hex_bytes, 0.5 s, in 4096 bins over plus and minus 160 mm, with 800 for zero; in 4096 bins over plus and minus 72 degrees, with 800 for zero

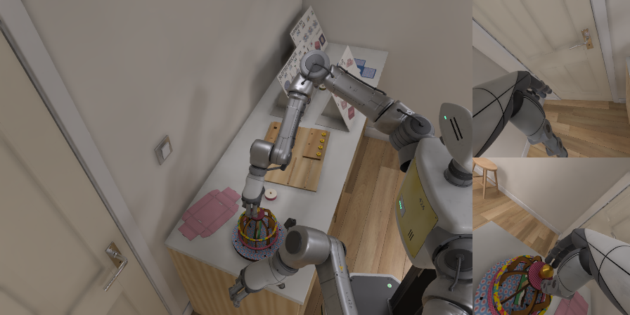R -5 1095 764, -1 100 1, -42 0 -91, 31, tips 15 27 134, 26 74 135, 7 74 136, -10 44 70. L -7 896 376, 0 100 0, 98 0 22, 104, tips 9 10 133, 25 -112 135, 6 -113 135, -11 -113 131. Base. Camera 1310, -5 73 69, 100 7 0

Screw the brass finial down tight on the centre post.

8197FE8027F08013A5B298008008007F37FF8008008008008008008008118037FD800800800000800800800800800800800800800800800800800800800
